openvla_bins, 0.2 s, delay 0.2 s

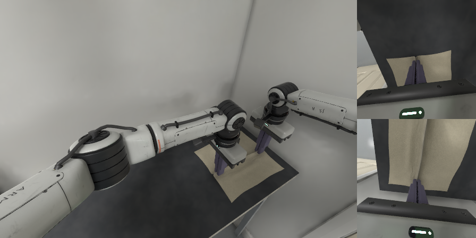R 316 118 674, 6 73 68, -47 -58 66, 2. L 143 179 604, 6 73 68, -48 -58 66, 2. Base. Head 3 41. Camera 552, 0 -75 -66

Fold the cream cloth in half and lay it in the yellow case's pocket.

129 120 121 127 128 128 0 127 120 121 128 128 128 1 128 128 128 128 128
